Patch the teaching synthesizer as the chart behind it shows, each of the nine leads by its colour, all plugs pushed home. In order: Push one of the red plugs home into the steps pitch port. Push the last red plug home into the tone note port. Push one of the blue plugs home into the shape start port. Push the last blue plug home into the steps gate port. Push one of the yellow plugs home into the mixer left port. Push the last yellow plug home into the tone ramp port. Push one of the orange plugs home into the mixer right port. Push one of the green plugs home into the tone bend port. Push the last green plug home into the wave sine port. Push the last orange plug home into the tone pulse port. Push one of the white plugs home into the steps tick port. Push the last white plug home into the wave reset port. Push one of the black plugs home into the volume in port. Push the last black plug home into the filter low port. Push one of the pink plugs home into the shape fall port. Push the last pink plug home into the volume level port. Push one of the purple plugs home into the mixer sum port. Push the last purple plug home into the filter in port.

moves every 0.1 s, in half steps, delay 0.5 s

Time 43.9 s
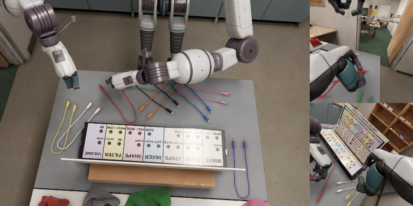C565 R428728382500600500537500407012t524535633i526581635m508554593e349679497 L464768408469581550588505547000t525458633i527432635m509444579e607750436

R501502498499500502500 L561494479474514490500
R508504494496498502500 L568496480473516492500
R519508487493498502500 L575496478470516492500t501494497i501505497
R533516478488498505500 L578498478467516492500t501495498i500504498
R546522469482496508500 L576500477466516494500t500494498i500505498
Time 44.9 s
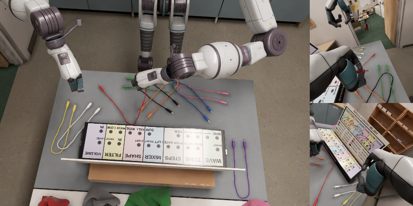C565 R433731378498600493539495408012t524535633i526581635m508554593e350683495 L496762395488598514597508523000t526458633i528432635m509444579e629735433

R579542444464500511500 L542504468473508497500e538476520
R580544442464500511500 L537506464473506497500
R580544442465500509500 L531508458473504500500
R581546444464502508500 L525512453473504500500
R580544442464504508500 L522514448470502500500
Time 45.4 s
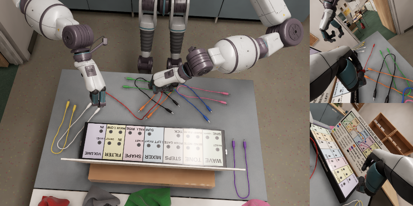C565 R453741361488593464544473415012t524535633i526581635m508554593e362710480 L514763387491598485599510508000t526458633i528432636m509444579e647727441

R578546441465506506500 L517514441469502499500
R577546443466506505500 L516516434467500501500t501493497i501506497
R574544446466506505500 L512518426463500502500t501494497i501505498
R569540449468506503500e611576501 L513522421462500501500t501493497i501506497
R558534458473506503500 L513522421462500501500
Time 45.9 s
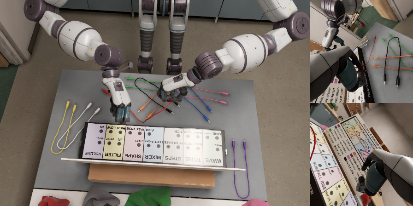C565 R472750346482578440546453424012t524535633i526581635m508554593e379732473 L522765375491593463599511501000t526458633i528432636m509444579e652724445

R545528467480504501500 L513522418460500503500t501491496i501507496
R528518480487502499500 L513522418460500503500i501508496
R515512489492502501500 L512522426463500502500t501490495i501509495
R507504495 L510518434466500502500
L508516448473500503500
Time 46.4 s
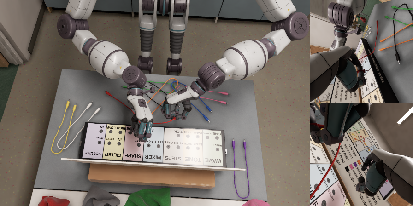C565 R491760331475558422543435438012t524535633i526581635m508554593e408756471 L525769355490577437599511498000t526457633i528432636m509444579e652726448

R500500500 L506512466482500503500t499490495i502510495
L503506481489500501500
L501502493t500490496i502509495
Lt500493497i501507497
Lt500495498i501505498
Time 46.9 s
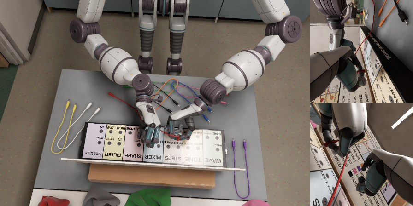C565 R497763327473551418542430442012t524535633i526581635m508554593e421763472 L529773334489553416599511494000t526457633i527432635m509444579e648732449

hold
L500502500
L501506496504500498500
L501512496507500498500
L501516496
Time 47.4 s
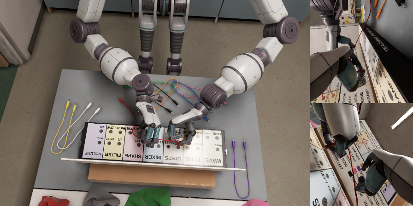C565 R497763327473551418542430442012t524535633i526581635m508554593e421763472 L529773331488547412599512493000t525457634i527432636m509444579e646734449

L500522500503500500500
L501516498
L501510498
L500508500
Lt501493497i501507497
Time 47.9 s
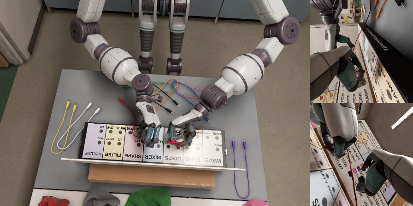C565 R496763327473551418542430442012t524535633i526581635m508554593e421763472 L529776330488549414599511493000t525458634i528432636m509444579e646733447

Li501508496
Lt502491496
L500502500t503490495i502510494
L499496502
L499496502t503489495
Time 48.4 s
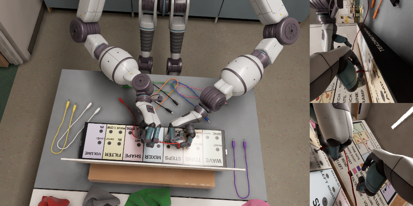C565 R497763327473551418542430442012t524535633i526581635m508554593e421763472 L529778330488550414599511493000t524457634i528432636m509444579e646733447

L499500504t502490496i502509495
L499508504t501493497i501506497
L500510503t501495498i501505498
L499510502
L499508502t502493497i501506497
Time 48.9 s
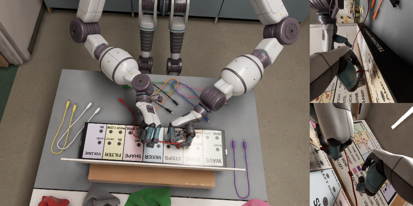C565 R497763327473551418542430442012t524535633i526581635m508554593e421763472 L529778330489550414599511493000t525457633i528432636m509444579e646733447

L500506500i501507496
Lt502491496i501508495
Li502509495
Lt503487494i503512493
L501506498t503486493i503514492
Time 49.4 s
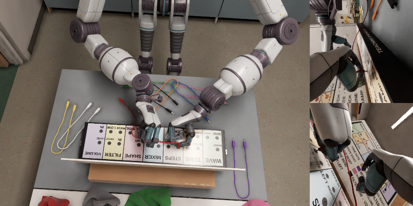C565 R497763327473551418542430442012t524535633i526581635m508554593e421763472 L529779331489550414599511493000t524457634i528432636m509444579e646734448

L504508498t503485493
L504508498i501515491
L501508498i503514491
hold
hold
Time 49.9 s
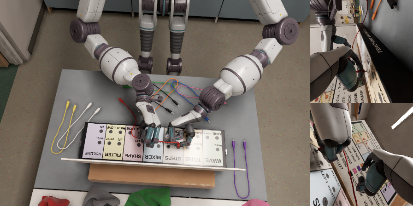C565 R496763327473551418542430442012t524535633i526581635m508554593e421763472 L529779331489550414599511493000t524457633i530432636m509444579e646734448

hold
hold
Lt502491496i501509495
L498502499t500499499i500502499
L500494497t500501500i500499500
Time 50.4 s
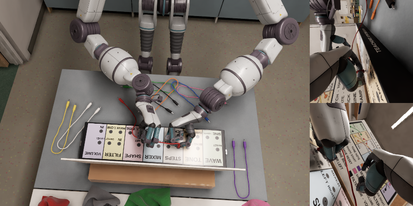C565 R496763327473551418542430442012t524535633i526581635m508554593e421763472 L530780330488550414599511493000t524456633i528432636m509444579e646734448

L500488494
L501480490t500501500i500499500
L501478490t500501500i500499500
L500484494t500504500i500496500
Lt500505500i499492499m500501506
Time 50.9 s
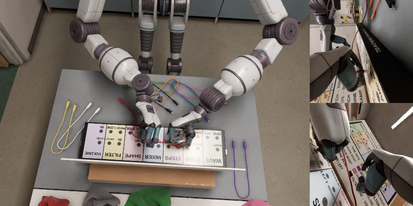C565 R497763327473551418542430442012t524535633i526581635m508554593e421763472 L530780330489550414599511493000t524457634i528432636m509444579e646734448

Lt500503500i499494499m500502509
Lt500499500i499498499m500502509
Lt500496500i499503500m500500509
Lt500493500i500505500
Li500505500
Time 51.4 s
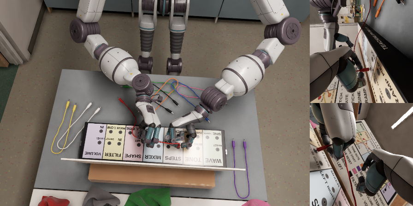C565 R496763327473551418542430442012t524535633i526581635m508554593e421763472 L530776329488550414599511493004t524460634i528428637m509444579e646732446

Lt500496500i501506500
Lt500497500i500505500
Lt500501499i500501499
Lt501493496i501507496m500500498
Lt502486493i503514492m500501496
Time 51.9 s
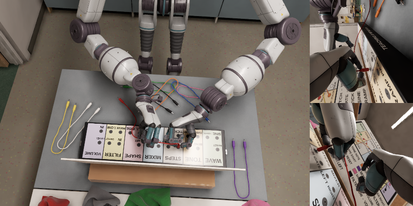C565 R497763327473551418542430442012t524535633i526581635m508554593e421763472 L530776329489550414599511493000t524457634i527427636m509446593e646732446

Lt503480490i504519489
Lm500500496
Lt503481489i503519488m500500496
L501502498t503480489m500500496
L503506500m500500496
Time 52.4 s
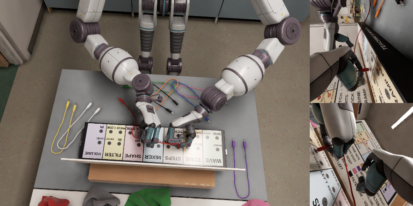C565 R497763327473551418542430442012t524535633i526581635m508554593e421763472 L530776329489550414599511493000t524455633i527432635m509446592e646732446

L504512498m500500496
L506520500m500500496
L506526500
L507530498i504520488m500499497
hold
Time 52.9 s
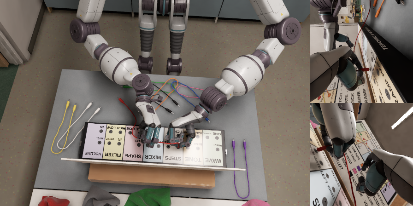C565 R496763327473551418542430442012t524535633i526581635m508554593e421763472 L530776329488550414599511493000t524453632i528433635m509446585e646732446

L507520498
hold
hold
L504510498i504519488m500499500
L500504500500500500500t504487493i503513492m500500503
